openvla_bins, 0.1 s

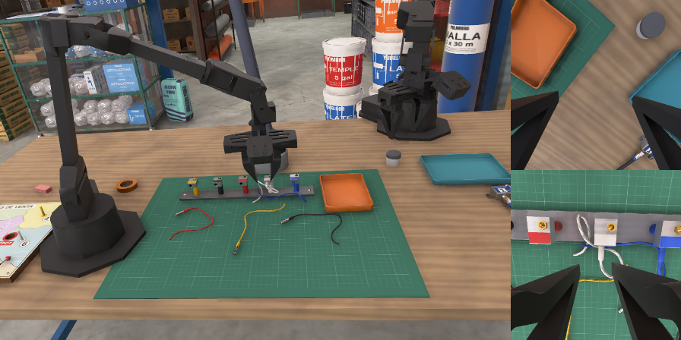R 18 17 848, 9 84 54, 100 -8 -3, 28. L 318 -85 822, 5 87 49, 86 -29 43, 66. Camera 484, -9 -88 -47

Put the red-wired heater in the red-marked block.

119 128 126 126 106 114 109 128 128 128 128 128 128 255
